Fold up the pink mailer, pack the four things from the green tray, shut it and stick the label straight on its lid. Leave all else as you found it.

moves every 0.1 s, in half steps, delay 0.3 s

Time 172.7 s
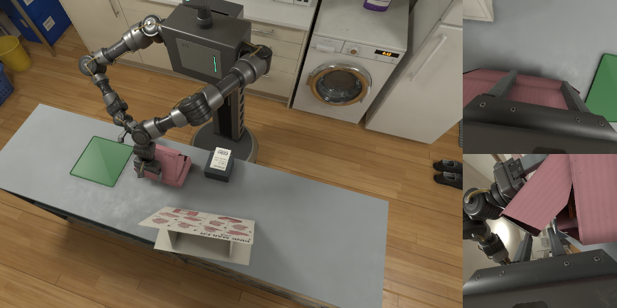C562 R399783414576499435501600500037e321750507 L397800377484597483407491534089e462708405

R504512511546500484508e493478500 L498500501485502506500
R505514513549500485500 L500500500486502508500
R505514513546500487500 L500500500488502507500
R502510508530502492500 L500502500
R499504503 L500502500497500502500
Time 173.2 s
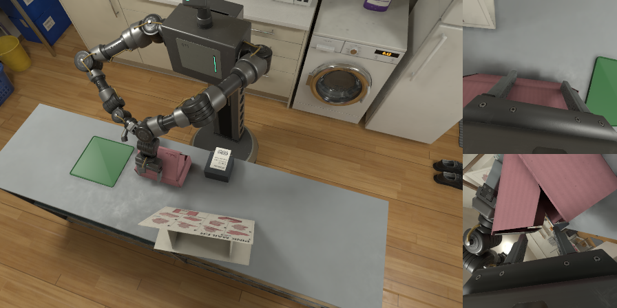C562 R400787416577515438514590540052e318744508 L397799377479594471407490536089e466706403

hold
hold
R500510500 L500502500491502505500
R501520502502500499500 L499500498482502508500
R502526503 L499500498478502511500
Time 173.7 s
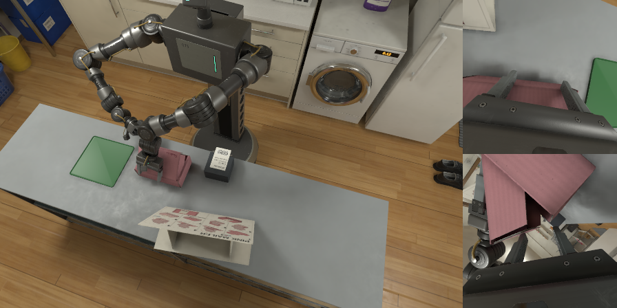C562 R400788418578522441519581555052e318742508 L397799377477592468407489536089e467706402

R502524503 L497502499478502511500
R501524502 L499502498480502509500e504510495
R501522497 L499502498480502509500e508522490
R500522496 L498504497480502509500
R500520496 L498504497478504511500
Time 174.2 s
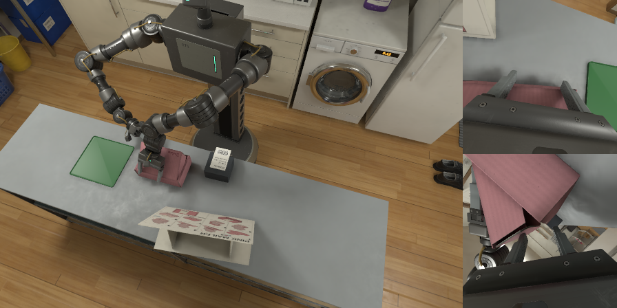C562 R401793420578522441519581556052e319744508 L396799377470584455409488539089e468706401

R501514497 L498506497477504509500
L497508495479504508500e495524499
L498510497485502506500e499524498
Le499518498
hold
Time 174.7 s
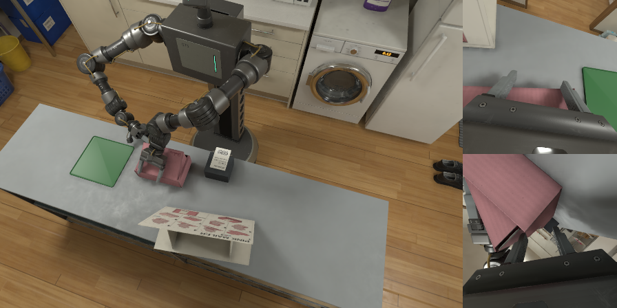C562 R401799420578522441519581556052e320747507 L396798376463572442410488542089e469709400

hold
hold
hold
R501488513
R499482533497500499495 L501506497
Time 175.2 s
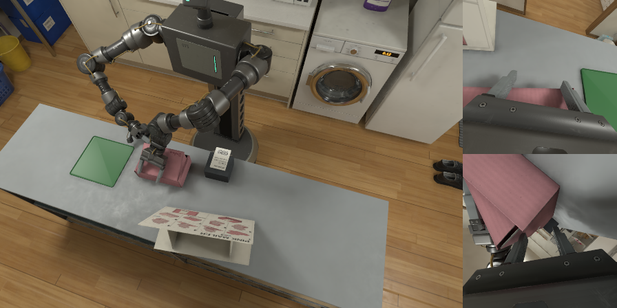C562 R401799420578523441519580556051e320748507 L395798376462570439411488543089e469711400

R478474545e481470546 L500484496
R455466550500500500488 L502458496499500498490
R436458549 L518444519505496492500
R436458545 L537450550512492486477
R459472529 L548458569517490478500
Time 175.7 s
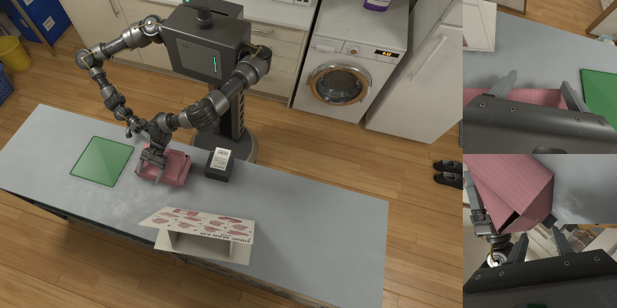C562 R398795427578522441519581556042e317745513 L395796375462570439411488543089e469710400

L553466573521488476471e486452520
L550476573522488478500e485444525
L543486572522492482500e485440530
L535498575522496487500e489452525
L528508572522498489500e495472515
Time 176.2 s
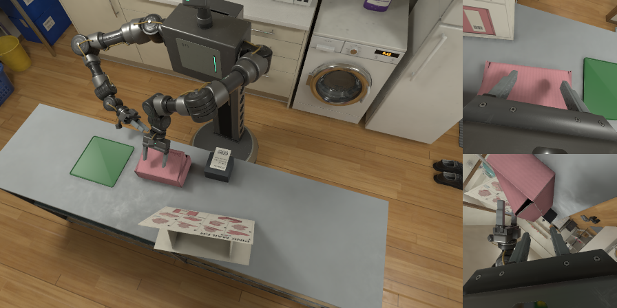C562 R387788435578522441519581556040e314736526 L406784390477582447407497535079e468698402

L519524552515500494500e493504504
L510540529509500495500
L506548515
L504548507502500499500
L502540503
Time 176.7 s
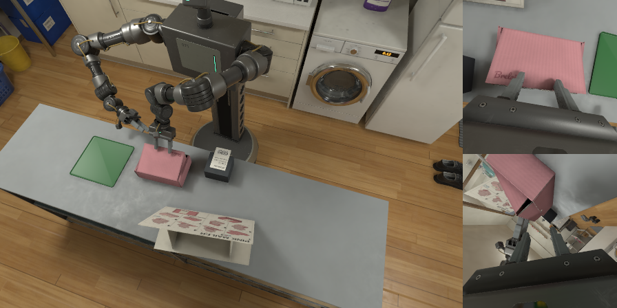C562 R387788435578522441519581556040e314736526 L413786406486591460406500533060e466689407

L501532502
L501526502
L503522501
hold
L501508502
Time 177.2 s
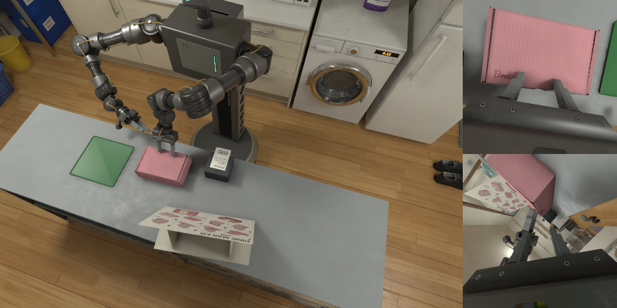C562 R387788435578522441519581556040e314736526 L414796407487591461405500533060e464697406

hold
hold
R499500498
hold
hold
R498500497
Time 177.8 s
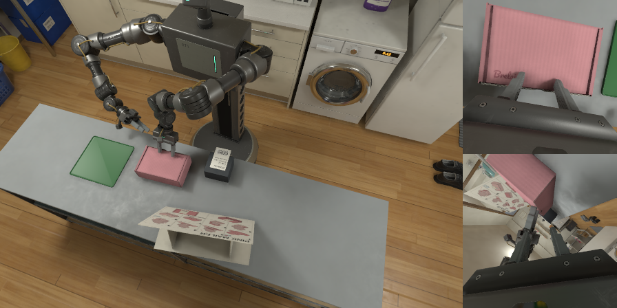C562 R387788435578522441519581556040e314736526 L414798407487591461406500533060e463699406

hold
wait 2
R546498496491504505497 L502482499
R594496493482510508500 L502458499503498501495
R617494493478512511500e517548455 L499448491508484505500
R617496493479514512500e524558446 L499454487514470508488
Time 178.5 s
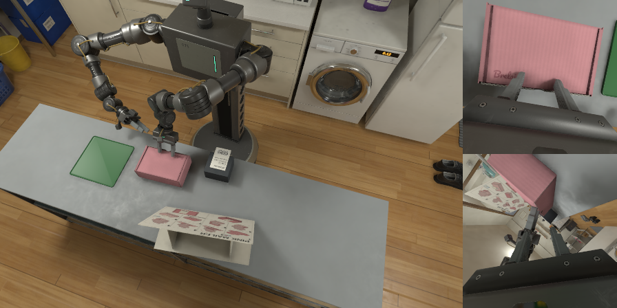C562 R387788434578522441519581556040e314736526 L414798407487591461406500533060e463699406

R616496492479514512500e534572440 L497468479518458510500
R614496493478512511496 L496482477521454511493
R612496492478512511500 L495490475522452513500
R614496493478512511500 L496490477522452513493
R614496493481512511500e594616451 L497490479522452513500
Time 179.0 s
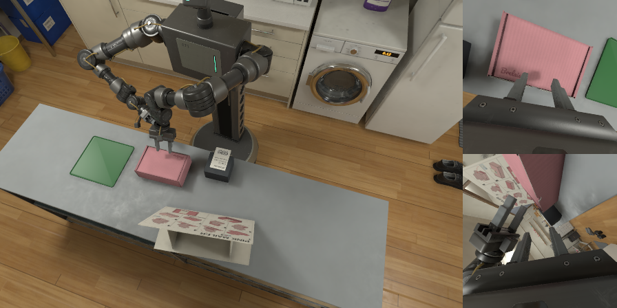C562 R414787432569518430516591539037e319750514 L413787405489594467401493514048e468693404

R612498492481512511497e611616460 L496490477522452513493
R608504487480512509500e622610470 L493488476522452513500
R597512480482512508500e622594479 L493488476522452513494
R593518477483510507500 L492488479522452513500
R592520475485510506500 L493488476522452513493
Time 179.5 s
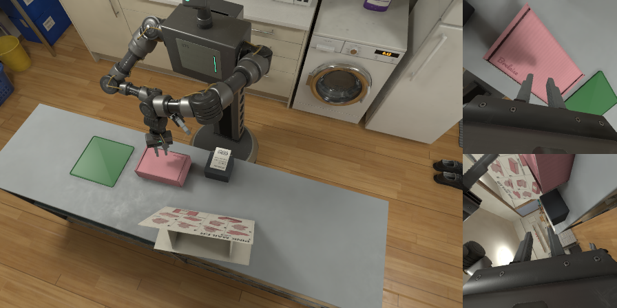C562 R444786430560511421509598520030e340778501 L412785399490598481406484468027e474696399

R590520475486510508500 L493488476522452513500
R585522475486508508497e606538486 L493488476522452513494e524512486
R567528472490506506500 L491488477520452514500e524510486
R548534471 L490488476520452514494
R524524481 L490488476522452513500
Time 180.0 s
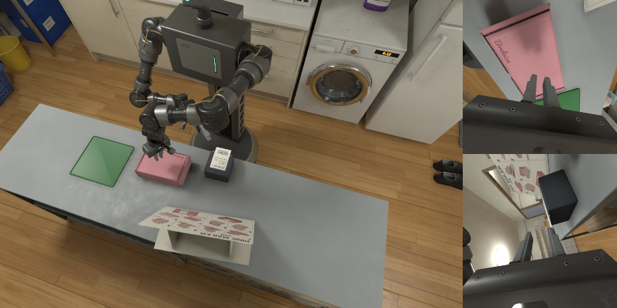C562 R468790424552503415503600505030e372798497 L410782393484599495432485429014e480700394

R508510493500500500500 L490488476521454511500
L494492485511472507500
L498498497505490504500
hold
hold
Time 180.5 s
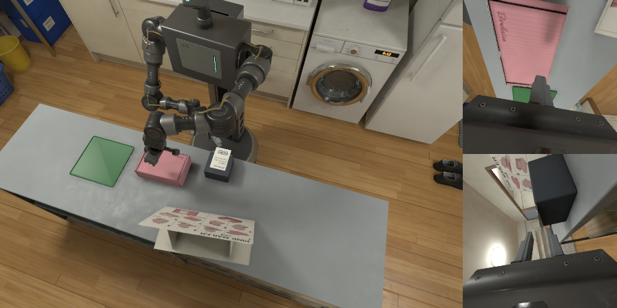C562 R479796418550500413500600500027e384801494 L408778386473596504470495405000e487704390

hold
hold
L498498501
hold
hold
hold
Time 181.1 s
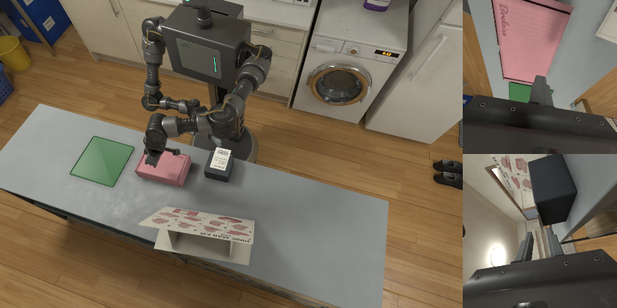C562 R479796418550500413500600500027e384801494 L407778386471596505474497403000e488705390

R507500484
R517500469
R521500462
R519500465
R513498478
hold
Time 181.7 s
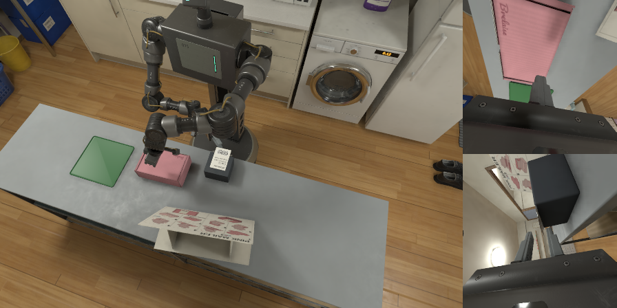C562 R481796415550500413500600500027e386800492 L407778386471596505474497403000e487705390

hold
R498500501500500500494
R500500500
hold
R500500500500500500494
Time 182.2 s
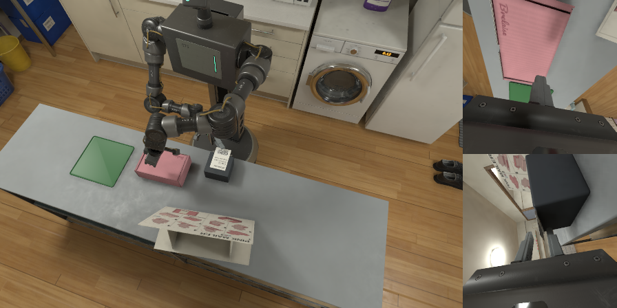C562 R484796411550500413500600500027e389799489 L407778386471596505474497403000e487705390

R500500500500500500494
R500500500500500500494
R500500500500500500494
hold
R500500500500500500497
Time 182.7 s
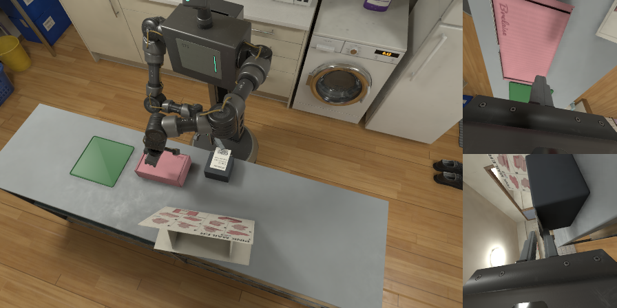C562 R483796411550500413500600500015e389799489 L407778386471596505474497403000e487705390

hold
R500498500500500500497
hold
hold
hold
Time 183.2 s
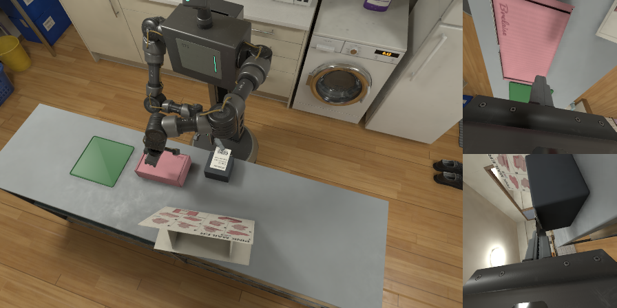C562 R483796411550500413500600500001e389799489 L407778386471596505474497403000e487705390

hold
R501500502
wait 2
R502490503
R502480503
R501470502
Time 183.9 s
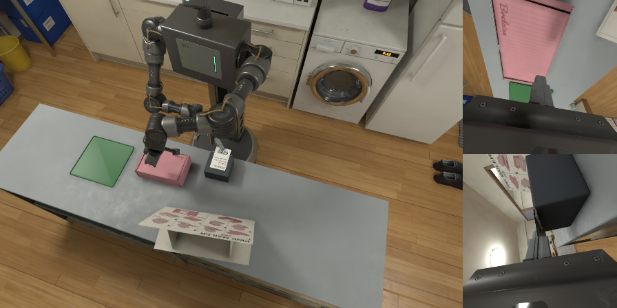C562 R483796410550500413500600500000e389799489 L407778386471596505474497403000e487705390

R500464500
R500456500e500492484
R495454499e496490481
R477456497e477486485
R451462496e453482491
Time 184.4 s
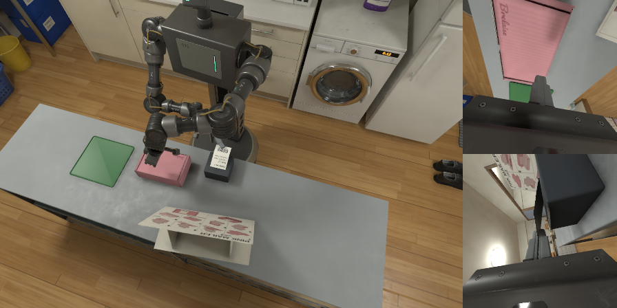C562 R484791411550500413500600500000e389799488 L407778386471596505474497403000e487705390

R424478494e425476498
R405494493502500499500e405470508
R395500492e396462513
R397500491502500499500
R397500491
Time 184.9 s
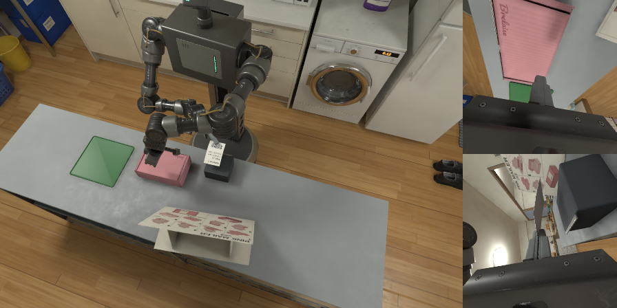C562 R475781410550500413500600501000e380795485 L407778386471596505474497403000e487705390

R400500492502500499500
R400500492e409444526
R397500491502500499500e412438529
R398502493
R398502493503500501500
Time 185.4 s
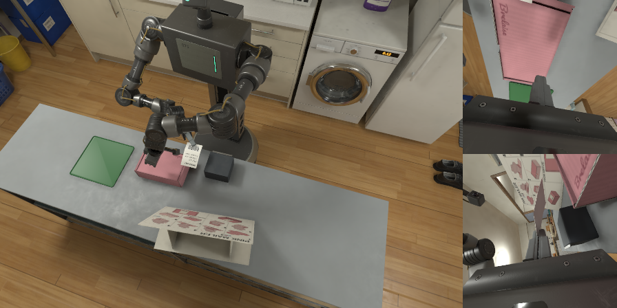C562 R448781408550502413501600502000e353784490 L407778386471596505474497403000e487705390

R401500494
R400502492
R419514492502500499500
R443524494e477476520
R471520498
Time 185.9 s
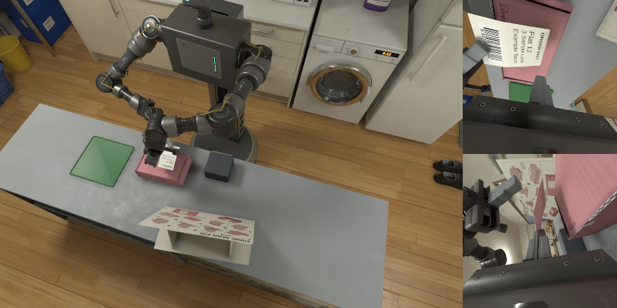C562 R421781406550503413501600504000e334769499 L407778386471596505474497403000e487705390

hold
hold
hold
R501512502 L489524504
R500524504 L476548507
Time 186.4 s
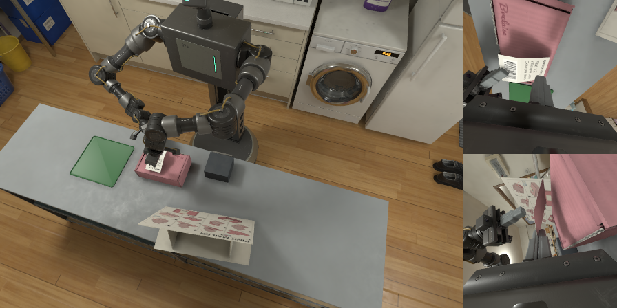C562 R408785405550503413502600505000e328763505 L407778386471596505474497403000e487705390

R500526504 L470560508
R500522504 L474554506
R501518506 L484544505
R503516505 L495534503
R502514503 L501526502
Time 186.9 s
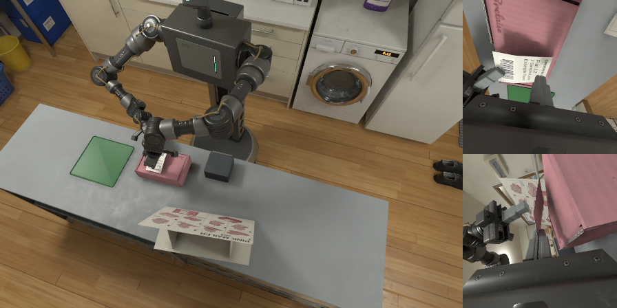C562 R408789406550503413502600505000e329765505 L403786387471596505474497403000e483710392

R502514503 L502522499
L501518497
L500514500
L500510500
L500510500
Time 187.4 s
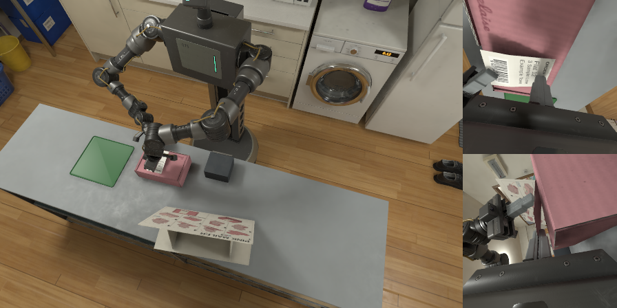C562 R408793407550503413502600505000e330767506 L401795387471596505474497403000e481716393

L500508500
hold
hold
R500492500500500500514
R497486499
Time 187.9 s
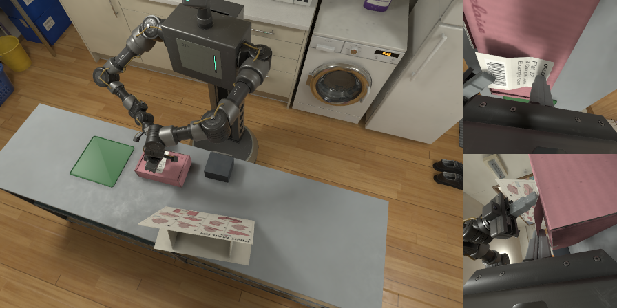C562 R408793407550504413502600505000e330767506 L401797387471595505474497403000e480718393

R493484511
R486490524
R479496531
R478492534500500500507 L500504500
R473480544 L500492500
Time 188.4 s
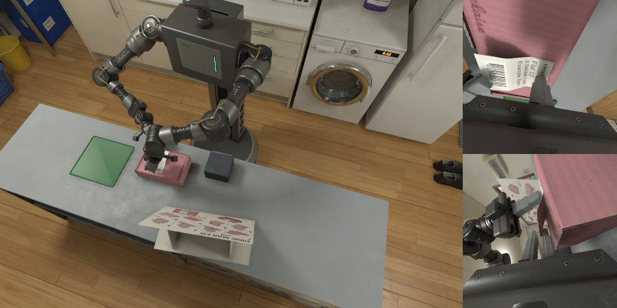C562 R408791408550504413502600505015e329766507 L401797388471595505474497403000e480718393

R469466553500500500509 L502478503500500500513
R466456560 L506472526
R469454558e468450556 L513476550500500500526e517484493
R482468536 L519486563
R494488513 L517492560
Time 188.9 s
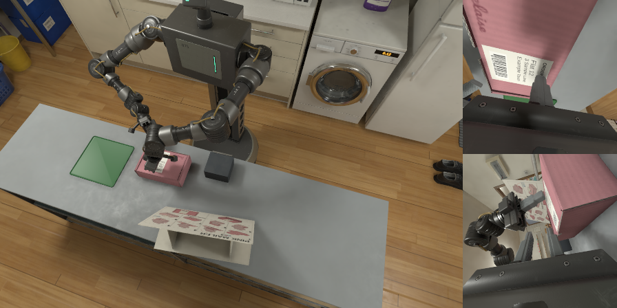C562 R401787418549504413502600505030e324761518 L401795388471596505474497403000e481717393

R500500500 L512508540
L504522519
L502526508
L501520502500500500503
R500500500 L500514500
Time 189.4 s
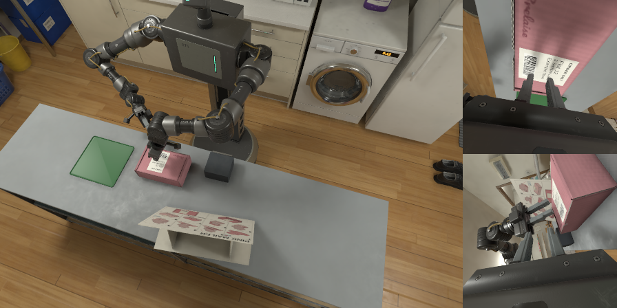C562 R397780426549504413501600505030e320754526 L405792401471596504474496403026e484715391

L500512500
L500512500
L500512500
hold
hold
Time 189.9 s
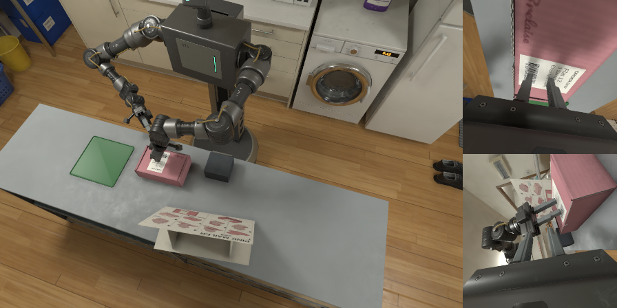C562 R397780426549504413502600505030e320754526 L405797402471596504474497403029e484719391

hold
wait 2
R498500497
hold
hold
R497502499
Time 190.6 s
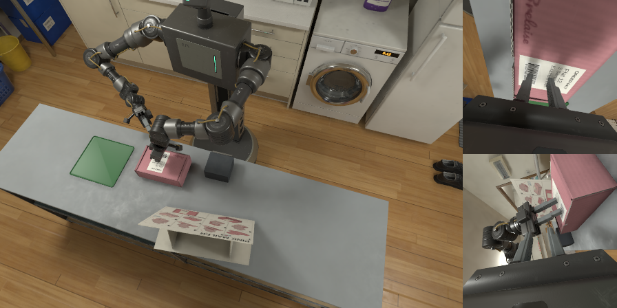C562 R397780426549504413501600505030e320754526 L405798402471595504474496403029e484719391

hold
R497498502500500500515 L500510500
R488478519 L500496500
R477456539500500500530 L503478501499500498504
R471444552 L516456504
R474446550 L536442509500502500513
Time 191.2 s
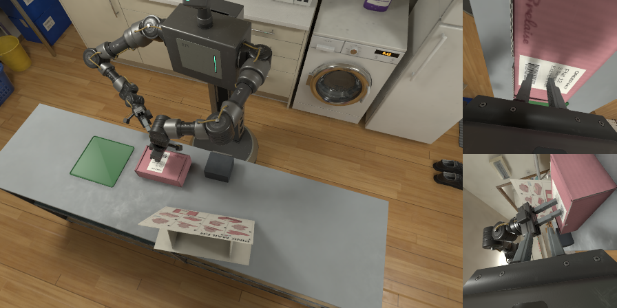C562 R397780426549504413501600505030e319754526 L405798402471595504474496403029e484719391

R486464531 L559440509e556458476
R496486509 L575444509500500500509e567456476
L582446509e570442482
L582448512502500499509e577440485
L580444513
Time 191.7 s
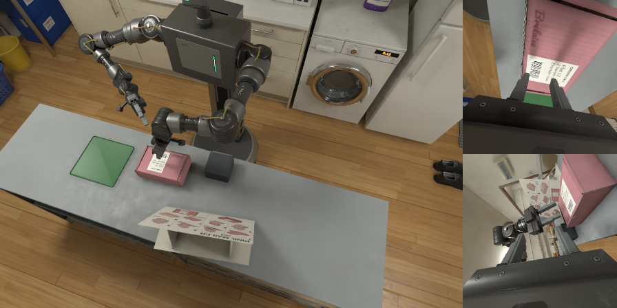C562 R390769437549504413501600505060e316742539 L411787403471596504473496404042e490712388

L576450515
L550468510
L520488502
hold
hold
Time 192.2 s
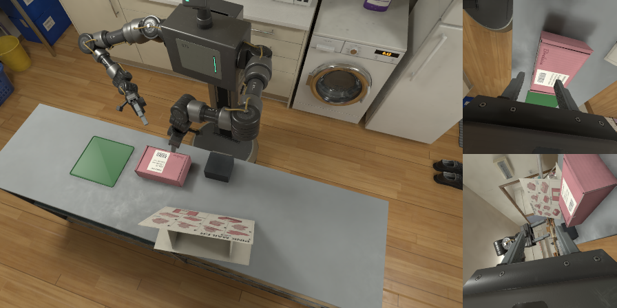C562 R390769437549504413502600505060e316743539 L432773406471596504474496404060e510699384

hold
hold
R504498502 L503500501
R504498502 L503500501
hold
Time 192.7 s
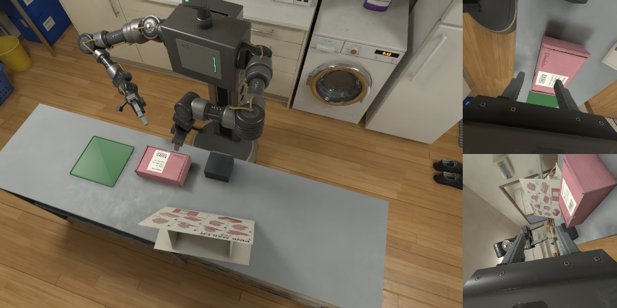C562 R390769437549504413502600505060e316743539 L434771407471596505474497404060e512698384

hold
hold
hold
hold
hold
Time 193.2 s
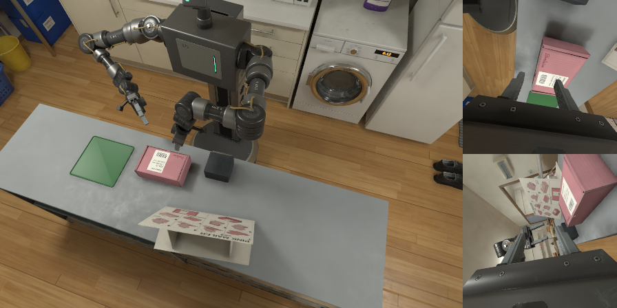C562 R391769437549504413501600505060e316743539 L435771407471596505474497404060e512698384

hold
hold
hold
hold
hold
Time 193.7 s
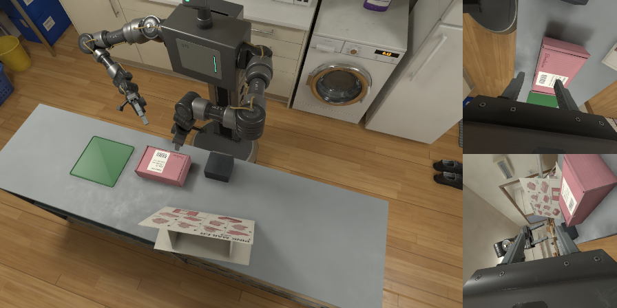C562 R391769437549504413501600505060e316743539 L435771407471596505474497404060e512698384

hold
hold
hold
hold
hold
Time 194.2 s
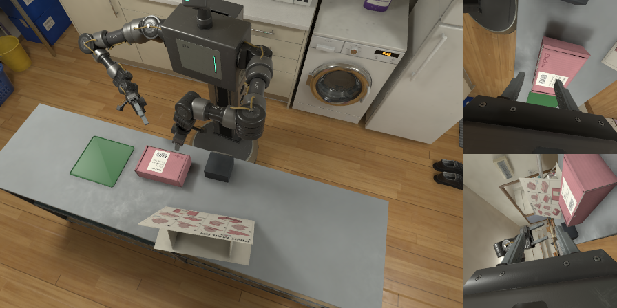C562 R391769437549504413501600505060e316743539 L435771407471596505474497404060e512698384

done
